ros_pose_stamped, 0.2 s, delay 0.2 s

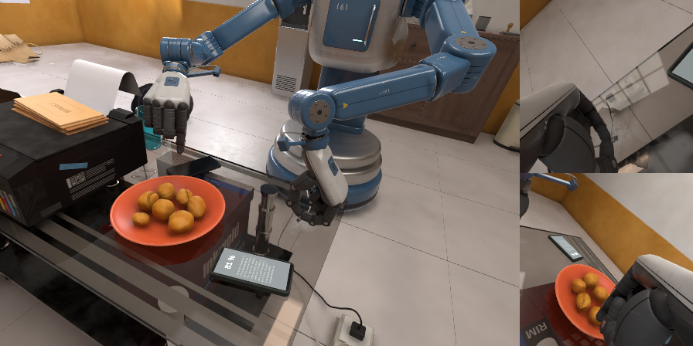R 891 -234 112, 23 14 -96, 82 50 28, 0, tips 29 63 114, 25 68 177, 9 62 106, -14 57 94, -31 55 85. L 852 117 3, -1 -34 -94, -2 -94 34, 0, tips 24 -55 154, 27 -73 155, 9 -64 89, -14 -61 80, -31 -59 72. Camera 1420 233 474, -78 -33 -53, -44 89 9
right_pose: {position: {x: 0.8907, y: -0.2338, z: 0.1120}, orientation: {x: 0.485, y: 0.863, z: 0.122, w: 0.068}}
right_gripper: {position: 0.0000}
right_thumb: {thumb_x: 0.0295, thumb_y: 0.0625, thumb_z: 0.1139}
right_index: {index_x: 0.0248, index_y: 0.0676, index_z: 0.1768}
right_middle: {middle_x: 0.0089, middle_y: 0.0622, middle_z: 0.1058}
right_ring: {ring_x: -0.0144, ring_y: 0.0573, ring_z: 0.0942}
right_little: {little_x: -0.0314, little_y: 0.0554, little_z: 0.0846}
left_pose: {position: {x: 0.8519, y: 0.1168, z: 0.0035}, orientation: {x: 0.985, y: -0.011, z: -0.003, w: 0.171}}
left_gripper: {position: 0.0000}
left_thumb: {thumb_x: 0.0241, thumb_y: -0.0552, thumb_z: 0.1543}
left_index: {index_x: 0.0270, index_y: -0.0728, index_z: 0.1546}
left_middle: {middle_x: 0.0093, middle_y: -0.0637, middle_z: 0.0886}
left_ring: {ring_x: -0.0140, ring_y: -0.0607, ring_z: 0.0796}
left_little: {little_x: -0.0310, little_y: -0.0594, little_z: 0.0721}

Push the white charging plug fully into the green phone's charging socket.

right_pose: {position: {x: 0.8909, y: -0.2334, z: 0.1118}, orientation: {x: 0.485, y: 0.864, z: 0.121, w: 0.068}}
right_thumb: {thumb_x: 0.0292, thumb_y: 0.0627, thumb_z: 0.1138}
right_index: {index_x: 0.0244, index_y: 0.0675, index_z: 0.1765}
right_middle: {middle_x: 0.0089, middle_y: 0.0623, middle_z: 0.1055}
right_ring: {ring_x: -0.0143, ring_y: 0.0573, ring_z: 0.0941}
right_little: {little_x: -0.0313, little_y: 0.0555, little_z: 0.0845}
left_pose: {position: {x: 0.8515, y: 0.1177, z: 0.0070}, orientation: {x: 0.996, y: -0.037, z: -0.005, w: 0.082}}
left_gripper: {position: 0.0024}
left_thumb: {thumb_x: 0.0242, thumb_y: -0.0487, thumb_z: 0.1550}
left_index: {index_x: 0.0247, index_y: -0.0850, index_z: 0.1572}
left_middle: {middle_x: 0.0093, middle_y: -0.0627, middle_z: 0.0995}
left_ring: {ring_x: -0.0144, ring_y: -0.0583, ring_z: 0.0877}
left_little: {little_x: -0.0303, little_y: -0.0562, little_z: 0.0831}
